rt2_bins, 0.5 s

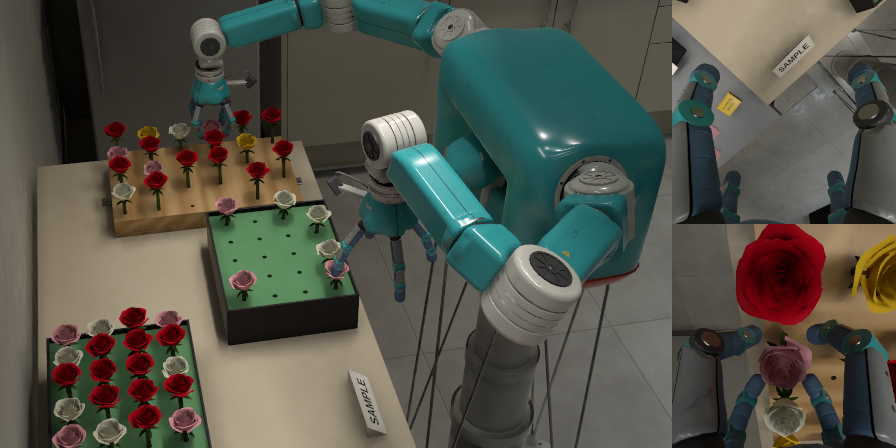R 474 -586 55, 0 1 -100, 74 67 1, 54, tips 0 -34 123, 34 0 123, 0 34 123, -34 0 123. L 349 228 305, 0 0 -100, 0 -100 0, 126, tips 0 73 123, 73 0 123, 0 -73 123, -73 0 123. Base. Camera 752 1315 1259, -23 -76 -61, -96 26 3

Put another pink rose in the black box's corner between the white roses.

0 128 129 113 128 128 128 180 128 135 128 122 128 128 128 121 128 135 128 128 128 128 128 128 128 128 0 128 128 128 128 128 128 128 128 128 128 128 128 128 128 128
